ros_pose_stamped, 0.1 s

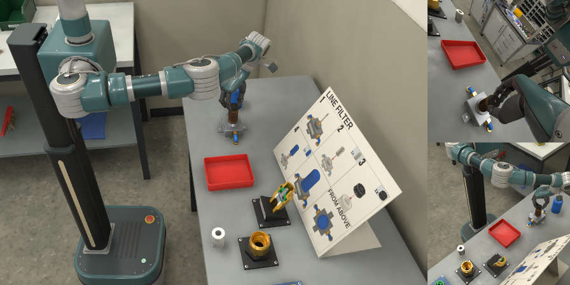R 501 93 116, -1 1 -100, -79 -61 0, 20, tips 24 28 124, 24 65 126, 4 61 125, -10 43 56, -22 42 51. Base. Camera 425 -958 968, 1 71 -70, 100 0 1
pose: {position: {x: 0.5006, y: 0.0932, z: 0.1159}, orientation: {x: -0.897, y: 0.441, z: 0.005, w: 0.003}}
gripper: {position: 0.0200}
thumb: {thumb_x: 0.0243, thumb_y: 0.0279, thumb_z: 0.1243}
index: {index_x: 0.0238, index_y: 0.0651, index_z: 0.1261}
middle: {middle_x: 0.0039, middle_y: 0.0607, middle_z: 0.1251}
ring: {ring_x: -0.0105, ring_y: 0.0428, ring_z: 0.0558}
little: {little_x: -0.0218, little_y: 0.0418, little_z: 0.0511}
base: {forward: 0.0000, left: 0.0000, turn_left: 0.000}

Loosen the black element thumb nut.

pose: {position: {x: 0.5016, y: 0.0912, z: 0.1159}, orientation: {x: -0.982, y: 0.186, z: 0.002, w: 0.001}}
gripper: {position: 0.0042}
thumb: {thumb_x: 0.0137, thumb_y: 0.0556, thumb_z: 0.1138}
index: {index_x: 0.0216, index_y: 0.0479, index_z: 0.1207}
middle: {middle_x: 0.0055, middle_y: 0.0500, middle_z: 0.1199}
ring: {ring_x: -0.0106, ring_y: 0.0426, ring_z: 0.0558}
little: {little_x: -0.0211, little_y: 0.0409, little_z: 0.0517}
base: {forward: -0.0001, left: -0.0001, turn_left: 0.000}
